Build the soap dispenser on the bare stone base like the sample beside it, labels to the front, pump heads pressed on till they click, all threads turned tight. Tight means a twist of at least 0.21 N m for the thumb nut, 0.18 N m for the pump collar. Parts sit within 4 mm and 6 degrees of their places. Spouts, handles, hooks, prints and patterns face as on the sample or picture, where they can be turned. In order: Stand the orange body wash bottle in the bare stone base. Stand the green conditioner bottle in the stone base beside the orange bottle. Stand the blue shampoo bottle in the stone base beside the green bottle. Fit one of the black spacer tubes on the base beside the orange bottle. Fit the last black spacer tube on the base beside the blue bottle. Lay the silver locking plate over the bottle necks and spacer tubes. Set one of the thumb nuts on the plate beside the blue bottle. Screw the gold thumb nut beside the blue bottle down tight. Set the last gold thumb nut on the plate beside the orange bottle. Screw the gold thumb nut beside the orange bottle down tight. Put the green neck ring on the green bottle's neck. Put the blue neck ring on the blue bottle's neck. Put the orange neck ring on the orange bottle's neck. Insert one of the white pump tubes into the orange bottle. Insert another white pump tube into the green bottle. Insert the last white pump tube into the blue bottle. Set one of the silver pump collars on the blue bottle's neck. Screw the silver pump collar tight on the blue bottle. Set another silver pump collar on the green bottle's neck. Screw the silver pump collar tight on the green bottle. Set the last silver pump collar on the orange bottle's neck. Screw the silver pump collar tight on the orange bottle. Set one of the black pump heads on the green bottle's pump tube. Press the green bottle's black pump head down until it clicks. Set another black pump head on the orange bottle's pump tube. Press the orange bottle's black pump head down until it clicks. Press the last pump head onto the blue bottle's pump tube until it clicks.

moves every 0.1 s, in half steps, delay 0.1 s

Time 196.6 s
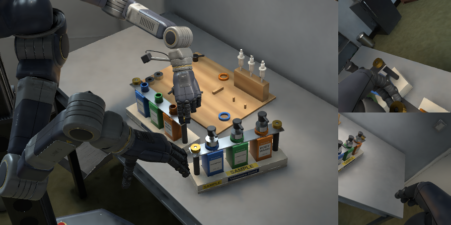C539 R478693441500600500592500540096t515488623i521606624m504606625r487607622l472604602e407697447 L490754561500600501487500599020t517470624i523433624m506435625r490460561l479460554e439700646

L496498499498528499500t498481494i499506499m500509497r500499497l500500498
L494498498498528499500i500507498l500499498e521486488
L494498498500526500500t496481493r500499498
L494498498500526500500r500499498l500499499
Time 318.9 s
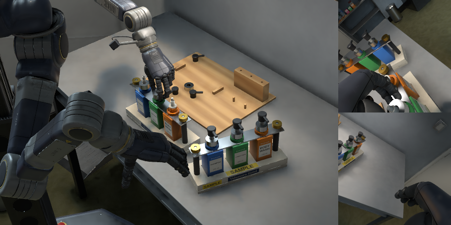C539 R477693441500600500592500540096t515488623i521606624m504606625r487607622l472604602e407697447 L470749586500600500437500577030t515476625i524431626m506430626r490460566l479461560e410694671

L501500503500490500500t501494498i499502499m500502499r500500499
Lt502487497i499505499m500505498r500500497l500500497
Lt502483496i499506498m500507497l501500497
L498498503501502498500i499507498r500500497
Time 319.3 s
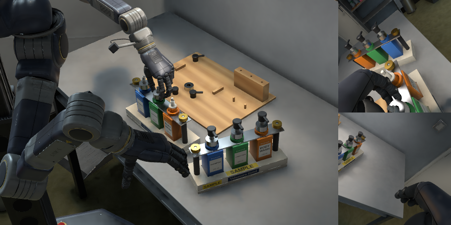C539 R477693441500600500592500540096t515488623i521606624m504606625r487607622l472604602e407697447 L471750586499600500433500574028t515475624i524431626m506431625r490460564l479461557e409696670

L496500502501526498500t502483496i499508498m500507498r500500497l501499498
L496500502500560500500m500508498r500500497l501500498e556438522
L499500502500578500500t501483496i499509498r500500497l500500498
L501500503500584500500m500508497r500500497l500500498
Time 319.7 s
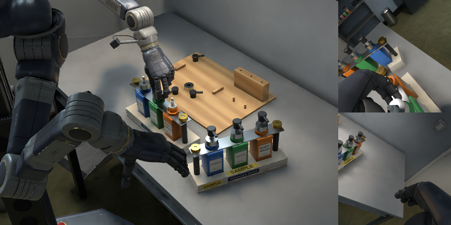C539 R477693441500600500592500540096t515488623i521606624m504606625r487607622l472604602e407698447 L470750587500600501458499591027t516474624i524431625m506431625r491460561l479460555e414689673

L499498502500588500500l500500498
L497500501499594502500r500499498l500499498
L497500501499600502500
L497498501498604499500e582490442
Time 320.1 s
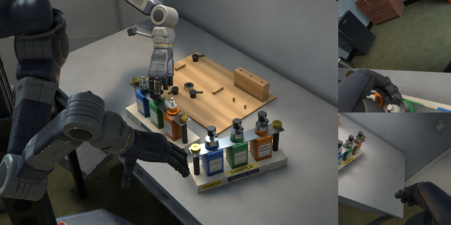C539 R477693441500600500592500540096t515488623i521606624m504606625r487607622l472604602e407698447 L471750587500600501525500597027t516474624i524431625m506431625r491460558l479460553e429684669

L497500501498604499500r499499498l500499499
L497500501500604500500e582476428
L496498502500604500500t500486496i498508498m500507498
L496500502500606500500t500494498i499503499m500503499r500500501e565474421
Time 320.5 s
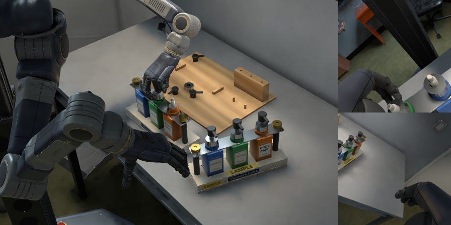C539 R478693441500600500592500540096t515488623i521606624m504606625r487607622l472604602e407698447 L471750586500600500587500550027t516474624i524431625m506431625r490459556l478459552e447680655

L496500502500602500500t500501500i500499500m500499500l500501501
L498498503500566500500t500501500i501498500m500498500
L498498503t500502500i501497500m500497500
L498500503500468500500t500503500i500496500m500496500e489504519
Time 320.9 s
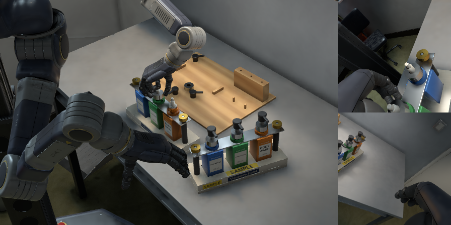C539 R477693441500600500592500540096t515488623i521606624m504606625r487607622l472604602e406697447 L471750586500600500600500493031t516476624i525429625m506429625r490459558l478459552e457676641

L498500503501424498500t499505500m500496500r500500502l501500502
L498500503500402500500m500498500r500500504l500500502e448522571
L496500502500396500500r500501503l501501505
L497498501498396499500r500500502e426524575
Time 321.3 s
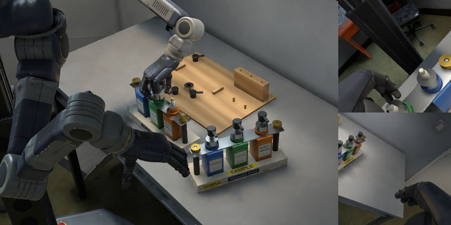C539 R477693442500600500592500540096t515488623i521606624m504606625r487607622l472604602e406698447 L471750587500600500588500548039t516480624i524426625m506426625r490459560l478460554e451679650

L497498501498396499500r500500502l501501504
L497498501500396500500r500500502l500500502e417516564
L497500501500396500500r500500502
L499500502500400500500r500500502l500500501e426500546
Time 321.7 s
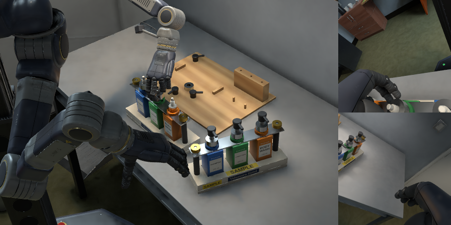C539 R477693441500600500592500540096t515488623i521606624m504606625r487607622l472604602e407698447 L471750587500600501527499596040t515481624i524426625m506426625r490459563l479461559e433684665

L497500501500406500500i499500500r500500502e431510533
L497498501500412500500t500495500i499505500m500505500r500500502e429534514
L496498499498414499500
L497498501498422499500t500495500i500505500m500505500
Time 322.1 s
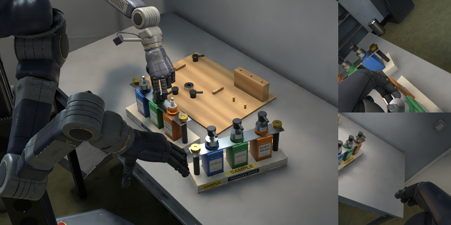C539 R477693441500600500592500540096t515488623i521606624m504606625r487607622l472604602e407697447 L470750586500600500451500587033t516477624i523429626m506429625r490460566l479461560e413690672

L502498501500452500500t499496500i501500500m501500500
L501500503501490498500t499499500i500499500
L499502502503536499500t500494499i499504499m500503499r500500499e534464514
L498502503502570501500t501488497i499508498m499508497r500500497l500500497
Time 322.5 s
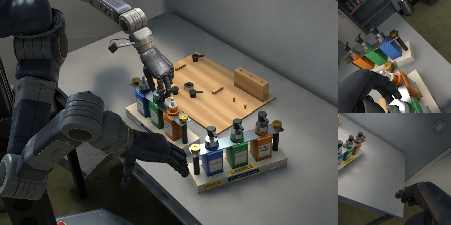C539 R477693441500600500592500540096t515488623i521606624m504606625r487607622l472604602e407697447 L470750586500600500438500579031t515476625i524429626m507429625r490459566l479461560e409695670

L501500503500582500500t502485496i499509498m499509497l501500497e569442506
L502498501498584499500t501484495i499508498m500509497r500500497
L499498502498590499500t500485496i499508498r500500497l501499498
L499498502500598500500t499485496l501500498
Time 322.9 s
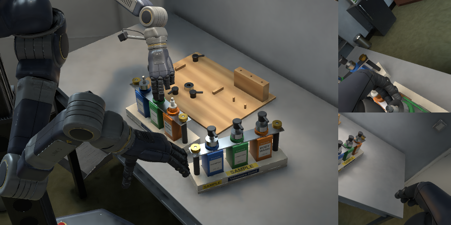C539 R478693441500600500592500540096t515488623i521606624m504606625r487607622l472604602e407697447 L470750587500600501495499600027t517474624i523431625m506431625r490460562l479461557e422684672

L500498500499602502500r500500497l500500498e585490447
L498498499499604502500l500500498
L497498501500606500500t498485496r500499497l500500498e587478431
L497498501500604500500
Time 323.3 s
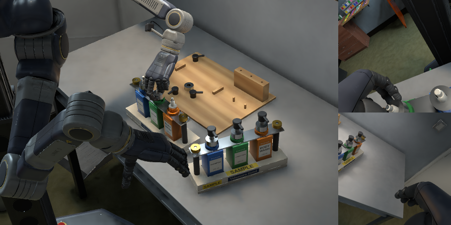C539 R478693441500600500592500540096t515488623i521606624m504606625r487607622l472604602e407698447 L471750587500600500574500567027t517474624i524432625m506431625r490459559l479460553e444681657

L497498501500604500500t499490498i499505499m500505499r500500499l500500499e572472421
L497498501498604499500t500498500i500501500m500501500r500501501l500500501
L496498502500592500500t501501500i500499500m500499500
L496498502500552500500t501502500i500498500m500498500r500500501
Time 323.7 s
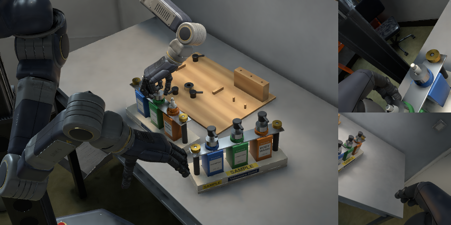C539 R477693441500600500592500540096t515488623i521606624m504606625r487607622l472604602e407698447 L470750586499600500600501498030t517476625i524431625m506430625r491460559l479460554e457677641

Lt500503500i500496500m500496500
hold
Lm500499500
L499500502
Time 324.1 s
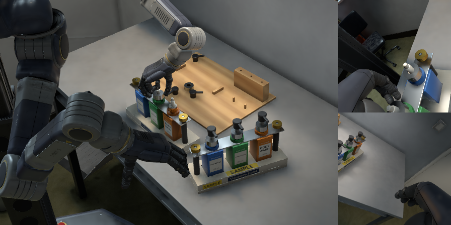C539 R477693441500600500592500540096t515488623i521606624m504606625r487607622l472604602e406698447 L470750586500600500600500491036t517478624i524427625m506426625r491460559l479460554e457676640

Lt499501500r500500502l500500501
L497500501501468498500t499502500i500499500m500499500r499500503l500500503e492498519
L499500502501426498500t498502500r500500504l500501504
L499498504500402500500r500500504l500501504
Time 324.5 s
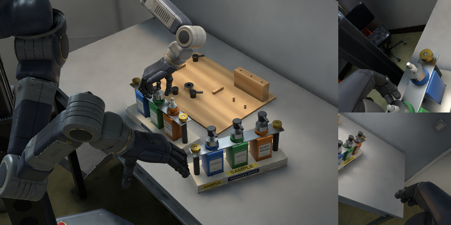C539 R477694441500600500592500540096t515488623i521606624m504606625r487607622l472604602e407698447 L471750586500600501600500509038t516480624i524427625m506426625r490460562l478460556e457676642

L497498505498396499500r500500502l500500502e436524578
L496500502498396499500r500500502l501500501
L497500501500396500500l501500501e420522569
L497498501500396500500
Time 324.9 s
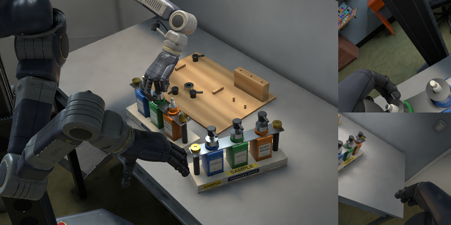C539 R477693442500600500592500540096t515488623i521606624m504606625r487607622l472604602e407697447 L471750587500600501556499583039t515480624i524426625m506426625r490460565l479461559e439683662

L497498501500396500500e417510557
L497500501498400499500
L496500502500406500500
L497500501500410500500t500495500i500505500m500505500e431532515
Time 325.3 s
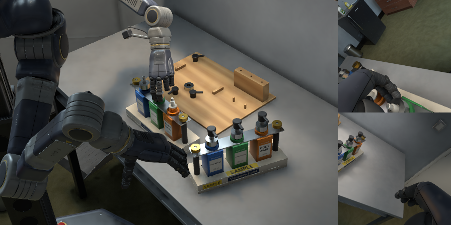C539 R477693441500600500592500540096t515488623i521606624m504606625r487607622l472604602e407698447 L470750587500600501483499599039t515480624i524426625m506426625r490460565l479461560e422684672

L498498499498414499500
L498498499498420499500t500495500i500505500m500505500e432566482
L501498503500450500500t500495500i500501500m500500499
L501500503500486500500t500499500m500501500
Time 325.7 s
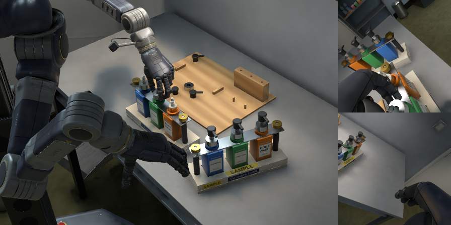C539 R477693441500600500592500540096t515488623i521606624m504606625r487607622l472604602e407697447 L470750586500600500435500576030t515476625i524431625m506430625r490460565l479461560e408696670

L501502503500530500500t500493498i499503499m500504499l500500499
L498502503502566501500t501487496i499508498m500508498r500500497l500500498
L499500504501582498500t501483495i499510498m500509497l501500497e572438509
L502498501498586499500r500500497
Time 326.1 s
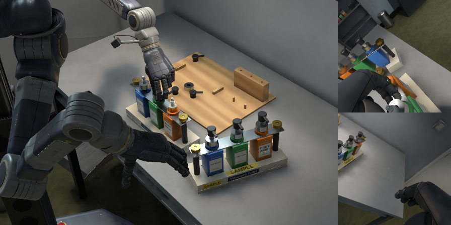C539 R477693441500600500592500540096t515488623i521606624m504606625r487607622l472604602e407697447 L470750587499600501462499592028t516474624i524431625m506431625r491460564l479461558e415688673

L500498500498590499500r500500497l501499497
L499498502500598500500
L499498502500602500500r499500497l500500498
L497498501500604500500r499500497l500500498e588482440
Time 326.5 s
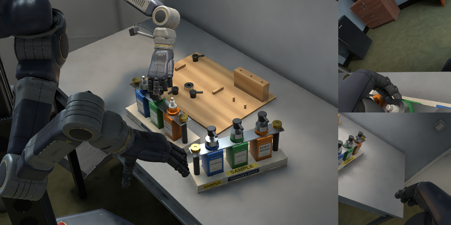C539 R477693441500600500592500540096t515488623i521606624m504606625r487607622l472604602e407698447 L471750587500600500531500595027t516474624i524431625m506431625r491460561l480460555e430684668

L497498501500604500500
L499498502500604500500r500499498l500499498e581474425
L497498501500604500500t500489497i499506498m500506498
L497498501500604500500t500497500i500502500m500502500r500500501l500500501e562472421
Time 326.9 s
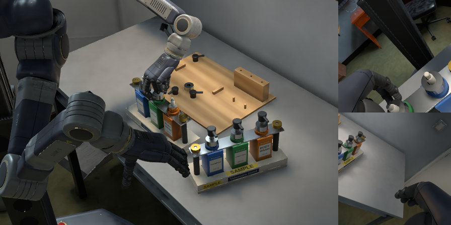C539 R478693441500600500592500540096t515488623i521606624m504606625r487607622l472604602e407698447 L471750586500600500589500545027t516474624i524431625m506431625r490460558l479460552e448680653

L498498503500594500500t500501500i500499500m500499500
L498498503500554500500t500502500i500497500m500498500
L498500503500506500500t500503500i500496500m500496500
L498500503501454498500t500503500i500496500m500496500e481508531
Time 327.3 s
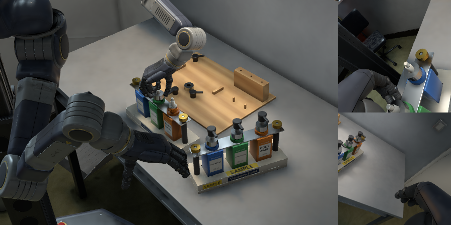C539 R477694441500600500592500540096t515488623i521606624m504606625r487607622l472604602e406698447 L471750586500600500600500493032t516477624i524429625m506429625r490460559l478460554e457676640

L498500503501416498500m500498500
L496498502498400499500t500502500r500500502l501501502e444524573
L496500502498396499500t499502500r500500504l501502503
L497498501500396500500r500500504e424522574
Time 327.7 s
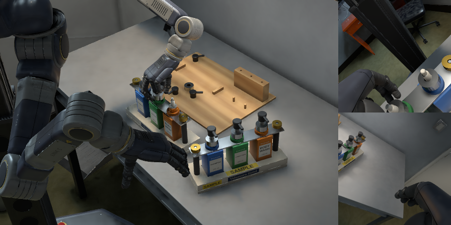C539 R477693442500600500592500540096t515488623i521606624m504606625r487607622l472604602e406698447 L471750587500600500585499553038t516479624i524426625m506426625r490460560l479461555e450680651

L497498501500396500500r500499503l500500502e420516569
L497500501498396499500r500500502
L497500501498398499500m500499500r500500502l500500501e416510554
L499498502500402500500r500500502l500500502
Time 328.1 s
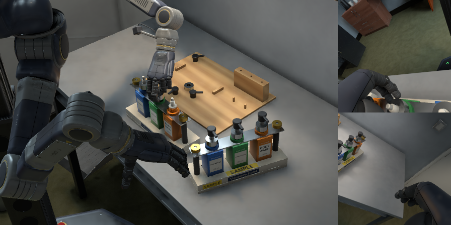C539 R477693441500600500592500540096t515488623i521606624m504606625r487607622l472604602e407698447 L471750587500600501521499598039t515480624i524426625m506426625r490460564l479462558e432684666

L496500502500406500500t500498500i500503500m500503500l500499502e429518526
L496500499500412500500t500495500i500505500m500505500e425544509
L498498499498416499500i500505500m500505500
L500498500498428499500t500496500i500506500m500505500
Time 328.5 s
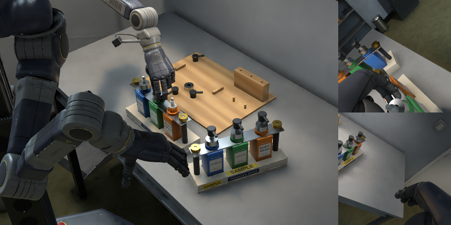C539 R477693441500600500592500540096t515488623i521606624m504606625r487607622l472604602e407697447 L470750586500600500447500585032t515477624i524430626m506430625r490460566l478461560e412692672

L501498503500460500500t500496500i500506500m500505500
Lt501497499i499501499m500502499
Lt501490498i499503499m500504498r500500498l501500498
Lt502483496i498507498m499507497r500500497
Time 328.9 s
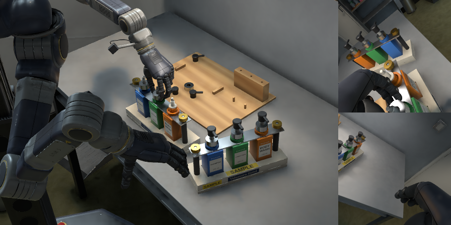C539 R477693441500600500592500540096t515488623i521606624m504606625r487607622l472604602e407697447 L470750586500600500433500574030t515477624i524431625m507431626r490460566l478461560e408697670

Lt501482495i499509498m499508497l501500497
Li499510497m500509497r500500497
L499500502500514500500i499511497r500500497l500500498
L497500501500546500500r500500497l500500498
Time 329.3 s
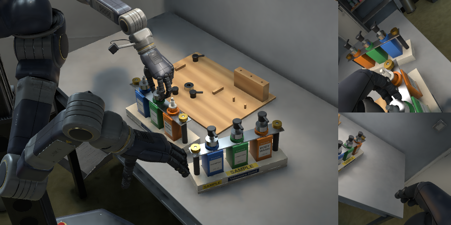C539 R477693441500600500592500540096t515488623i521606624m504606625r487607622l472604602e407697447 L470750586500600500436500577027t515474624i525432625m506432625r490460562l479461556e409695670

L496500502500572500500t501483496i498510498r500500497l500500498e567430520
L501500503500584500500
L499498502498588499500r500499497l500499498
L497498501498592499500
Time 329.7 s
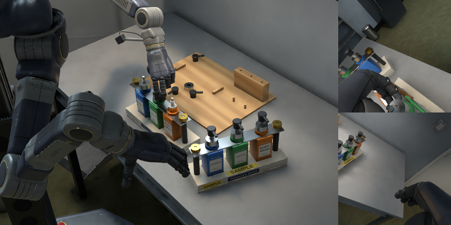C539 R478693441500600500592500540096t515488623i521606624m504606625r487607622l472604602e407698447 L471750587500600501490499600028t516474624i524431626m507432625r490460558l479460554e423684671

L497500501500598500500
L497500501499602502500t500483495r499499499l500499498
L497498501499604502500e588482437
L497498501500606500500
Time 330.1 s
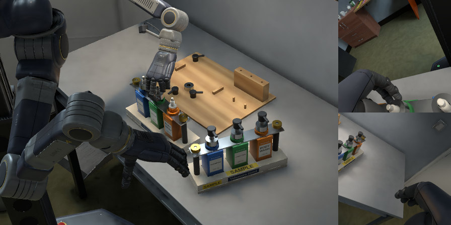C539 R477693441500600500592500540096t515488623i521606624m504606625r487607622l472604602e407698447 L471750586500600500562500579027t515474624i524432626m507432625r490458557l478459551e440683660

L499500502500606500500r500499499e577474424
L498500503500604500500t500490498i499506499m500505499
L496498502498604499500t500499500i500501500m500501500r500501500e558472423
L496498502500582500500t500501500i500499500m500499500r500501501
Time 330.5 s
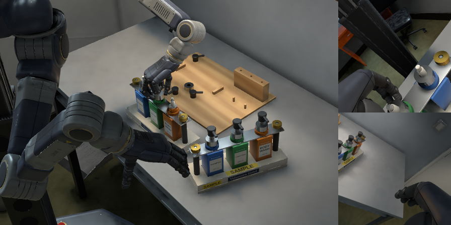C539 R477693441500600500592500540096t515488623i521606624m504606625r487607622l472604602e407697447 L471750586500600500598500520028t515475624i524431626m507431626r490458556l478459551e452679647

L498500503500540500500t500502500i500497500m500497500
L498500503500490500500t500503500i500496500m500496500
L498500503501440498500t500504500i500495500m500496500r500500502l500501501e473514542
L496500502501408498500r500501504l501503503e457518565
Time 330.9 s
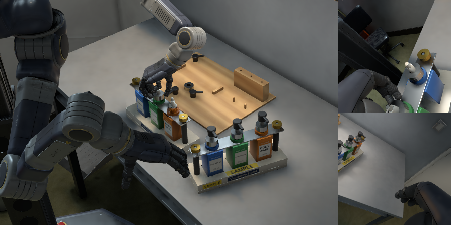C539 R477693441500600500592500540096t515488623i521606624m504606625r487607622l472604602e406698447 L471750586500600500599500513037t515479624i524427626m507427626r490459557l478459551e455678644

L497498501498398499500r500501503l501501505
L497498501498396499500r500501506l500501504e429528575
L497498501500396500500i500501500l500500502e423520573
L497498501500396500500r500500504l500500502
